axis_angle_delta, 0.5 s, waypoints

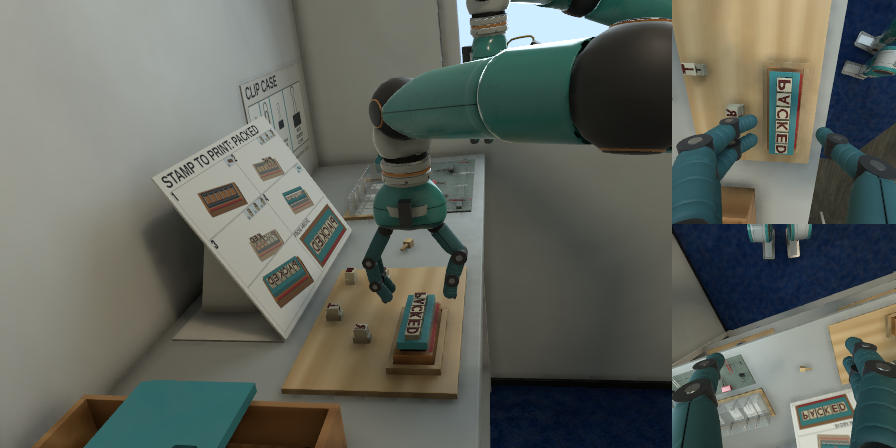R 480 0 222, 0 0 -100, 0 100 0, 126, tips 0 -75 146, 12 74 147, -12 74 147. L 488 362 93, 3 0 -100, -96 -28 -3, 64, tips 0 44 146, 12 -37 147, -12 -37 147. Camera 194 975 446, 51 -78 -35, -86 -50 -15

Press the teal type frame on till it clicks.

right position: 0.0 0.0 0.0
left position: -5.4 2.2 5.4; rotation: -0.09 0.01 1.00 0.5; gripper: 8.0; thumb: 0.0 0.5 -0.1; index: 0.0 -1.1 0.0; middle: 0.0 -1.1 0.0
